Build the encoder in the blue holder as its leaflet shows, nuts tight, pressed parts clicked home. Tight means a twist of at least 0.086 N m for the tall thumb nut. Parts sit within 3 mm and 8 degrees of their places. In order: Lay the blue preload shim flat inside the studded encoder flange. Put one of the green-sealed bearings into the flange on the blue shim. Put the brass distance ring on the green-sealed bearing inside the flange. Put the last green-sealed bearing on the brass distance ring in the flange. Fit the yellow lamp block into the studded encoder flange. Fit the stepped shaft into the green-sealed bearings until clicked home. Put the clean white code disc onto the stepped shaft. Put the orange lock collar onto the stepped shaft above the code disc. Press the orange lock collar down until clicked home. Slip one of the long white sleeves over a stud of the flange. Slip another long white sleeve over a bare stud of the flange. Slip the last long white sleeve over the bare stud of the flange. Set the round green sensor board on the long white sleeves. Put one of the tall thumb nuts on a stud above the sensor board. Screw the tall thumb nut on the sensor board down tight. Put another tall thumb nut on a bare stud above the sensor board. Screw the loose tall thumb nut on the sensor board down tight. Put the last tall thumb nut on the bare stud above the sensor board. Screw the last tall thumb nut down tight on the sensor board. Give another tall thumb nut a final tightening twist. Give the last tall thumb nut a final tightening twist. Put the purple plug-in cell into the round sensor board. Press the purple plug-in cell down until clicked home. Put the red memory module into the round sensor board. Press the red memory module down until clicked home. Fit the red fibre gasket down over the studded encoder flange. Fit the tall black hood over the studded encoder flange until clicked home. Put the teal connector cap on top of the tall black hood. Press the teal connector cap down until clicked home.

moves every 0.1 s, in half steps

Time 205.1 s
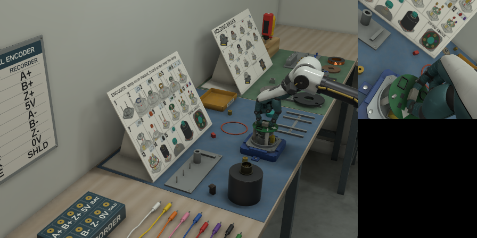C527 R569673577498600499411499547009t515531624i515563625m507545562r490543555l478542551e655635518

Rt500499500i500499500
Rt500498500i500502500
Rt500496500i500504500
Rt500496500i500505500
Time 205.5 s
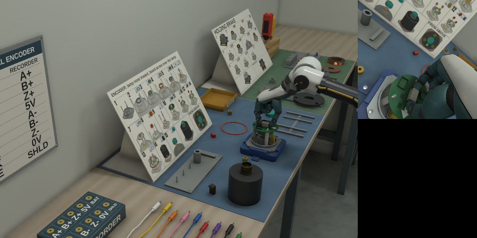C527 R569673577498600499411499546012t515528624i515565625m507545562r490543555l478542551e655635518

hold
hold
hold
R498486498i500501500
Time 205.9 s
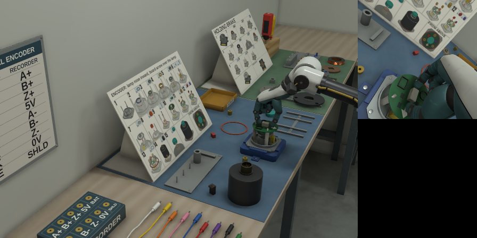C527 R569673577498600499411499546017t515525624i515569625m507545562r490543555l478542551e655635518

R498468498
R500454500m500499504r500499502l500499501
R500450498m500499506r500498506l501498505
R498462498t501499500m500500506r500498504l500499504
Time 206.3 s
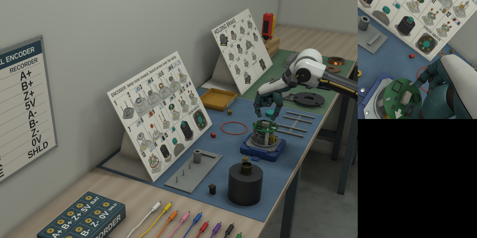C527 R569665577498600499411499546017t514525624i515569625m507544566r490542558l478541552e656633521

R500480498m500500506r500497504l501499506
Rt500499500m499499505r500498504
Rl501499504
Rm500500502l500500502
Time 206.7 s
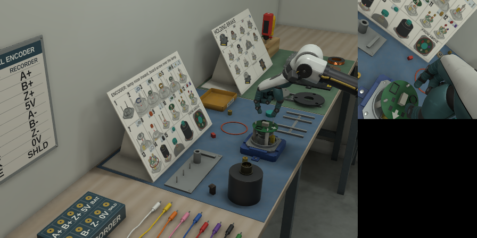C527 R569663577498600499411499546018t515524624i515570625m506543572r490539563l479539558e656632522

Rm500500502r500500502l500500501
B499499502
Rr500501501 B498496505
Rr500501501 B497493508
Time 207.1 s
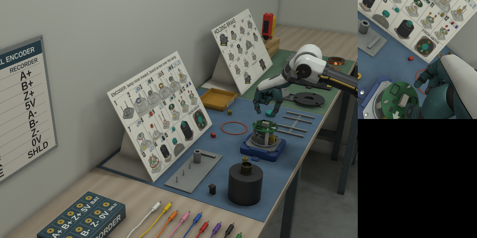C527 R568663577498600499411499546017t515524624i515570625m506543574r490540565l479539559e656632522

B496489511
B494486515
B493484519
B492481522
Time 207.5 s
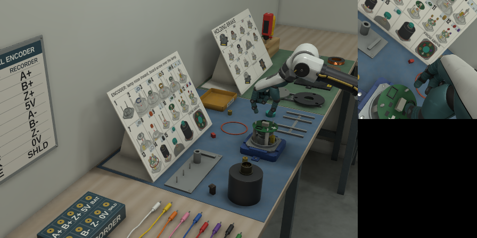C527 R566663579498600498409499541017t515524624i515570625m506543574r490540566l479539559e656631527

B491479524
B490476527
B489474531
B488471533
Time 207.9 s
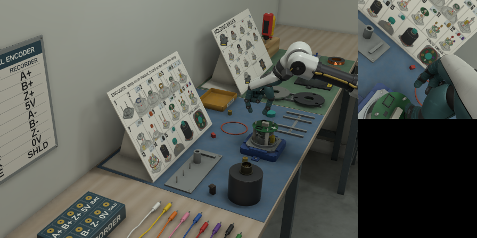C527 R561663580498600498406499533017t515524624i515570625m506543574r490540566l479539559e656632537

B487469536
B487466538
B486465540
B485463542
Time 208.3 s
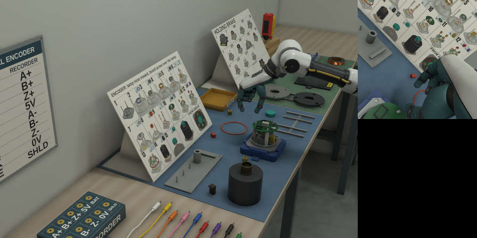C527 R556663582499600498403499524017t515524624i515570625m506543574r490540566l479539559e654632549

B485462543
B484460546
B484460546
B484459547
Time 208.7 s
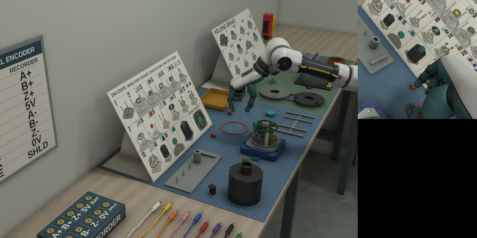C527 R548663583499600498401499511017t515524624i515570625m506543574r490540566l479539559e649632564

B483457548
B483457549
B483457549
B483457549
